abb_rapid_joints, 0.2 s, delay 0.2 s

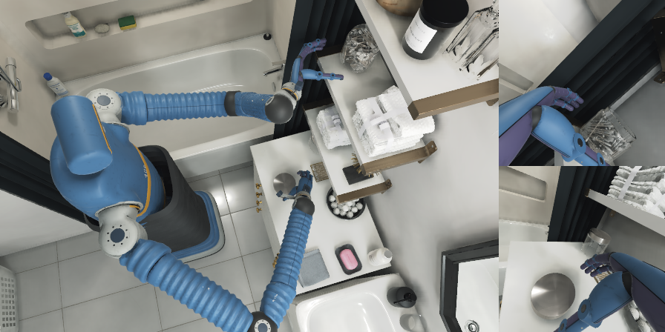R joints 88 52 -108 106 98 -28 11, 670 -140 899, -21 32 -93, 75 66 6, 116, tips 15 -27 139, 23 111 142, 6 111 142, -11 112 137. L joints 69 1 -36 102 -46 -107 122, 806 65 1496, 100 7 0, 7 -100 -1, 116, tips 15 27 139, 23 -111 142, 6 -111 142, -11 -112 137. Torso joints 428. Camera 396 -534 2419, 7 34 -94, 96 -27 -2
T_ROB_R: MoveAbsJ [88.1,51.9,-107.6,106.5,98.2,-28.1,10.6], vmax, fine, tool0;
T_ROB_R: g_MoveTo 116.2;
T_ROB_R: Set_thumb [15.1,-27.0,138.7];
T_ROB_R: Set_index [23.0,110.7,142.2];
T_ROB_R: Set_middle [6.0,111.0,142.1];
T_ROB_R: Set_ring [-10.5,111.5,137.5];
T_ROB_L: MoveAbsJ [68.6,0.8,-35.5,102.1,-46.4,-106.6,121.9], vmax, fine, tool0;
T_ROB_L: g_MoveTo 116.2;
T_ROB_L: Set_thumb [15.1,26.8,138.8];
T_ROB_L: Set_index [23.0,-110.9,142.2];
T_ROB_L: Set_middle [6.0,-110.9,142.1];
T_ROB_L: Set_ring [-10.5,-111.6,137.4];
Set_torso [428.5];

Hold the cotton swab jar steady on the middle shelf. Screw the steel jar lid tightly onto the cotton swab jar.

T_ROB_R: MoveAbsJ [88.0,51.5,-107.9,106.8,97.0,-27.6,11.9], vmax, fine, tool0;
T_ROB_R: Set_index [23.1,110.7,142.2];
T_ROB_R: Set_ring [-10.6,111.5,137.5];
T_ROB_L: MoveAbsJ [68.6,0.8,-35.3,101.6,-46.3,-106.1,122.1], vmax, fine, tool0;
T_ROB_L: Set_middle [6.0,-110.8,142.1];
T_ROB_L: Set_ring [-10.5,-111.5,137.5];
